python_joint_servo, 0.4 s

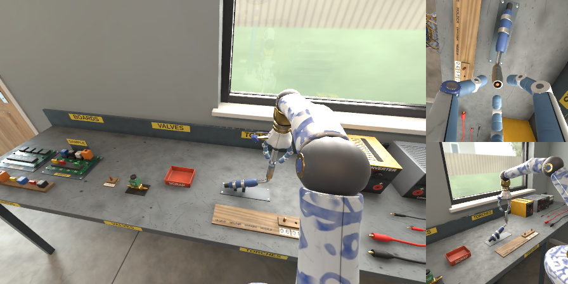R joints -7 30 -7 73 2 76 18, 585 21 219, 2 -2 -100, 95 -30 2, 41, tips 0 -28 146, 25 14 146, -25 14 146. Torso joints 471. Base. Camera 26 166 710, 78 14 -60, 17 -99 0
arm.servo_j([-0.125, 0.515, -0.117, 1.281, 0.040, 1.329, 0.316])
arm.gripper.move(0.041)
arm.move_thumb(0.000, -0.028, 0.146)
arm.move_index(0.025, 0.014, 0.146)
arm.move_middle(-0.025, 0.014, 0.146)
torso.move(0.471)
base.move(0.000, 0.000, 0.000)

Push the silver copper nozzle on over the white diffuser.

arm.servo_j([-0.137, 0.384, -0.120, 1.298, 0.026, 1.445, 0.326])
arm.gripper.move(0.048)
arm.move_thumb(0.000, -0.032, 0.146)
arm.move_index(0.027, 0.015, 0.146)
arm.move_middle(-0.027, 0.015, 0.146)
